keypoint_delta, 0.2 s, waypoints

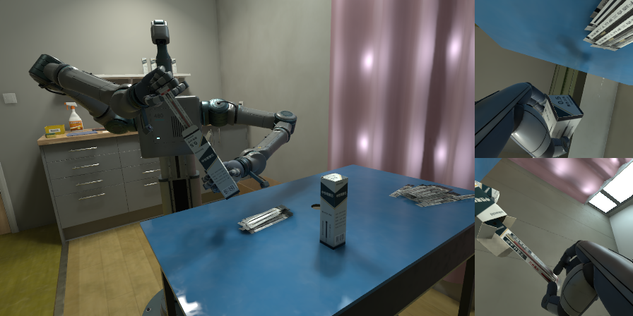R -150 -9 582, 27 10 -96, 89 -41 21, 0, tips 17 32 105, 18 61 105, 7 32 73, -8 29 66, -17 31 58. L -53 211 650, -3 -37 -93, 87 -47 16, 38, tips 16 -18 123, 21 -71 123, 4 -70 123, -12 -70 120, -28 -68 108. Camera 357, -1 23 97, 100 6 0

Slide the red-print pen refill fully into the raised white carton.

R514526508t499502498i501495497m500500501r500500499l501500501 L500500500487507497513493502t500491498i500503499m500503499r500502499l500500500
